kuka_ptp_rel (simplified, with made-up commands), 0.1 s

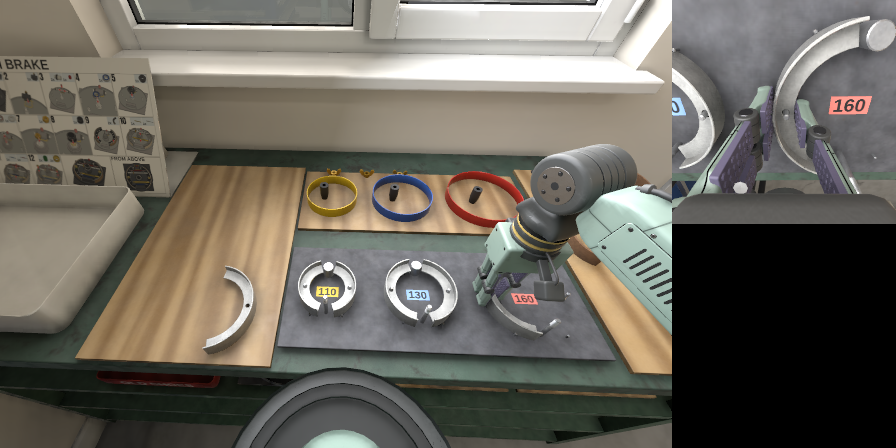R joints 108 97 -76 127 104 -97 21, 497 -256 38, 0 0 -100, -1 -100 0, 20. Torso joints 562. Base. Camera 235 3 490, 67 3 -74, 4 -100 0

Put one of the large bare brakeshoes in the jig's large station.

GRIP(28.7)
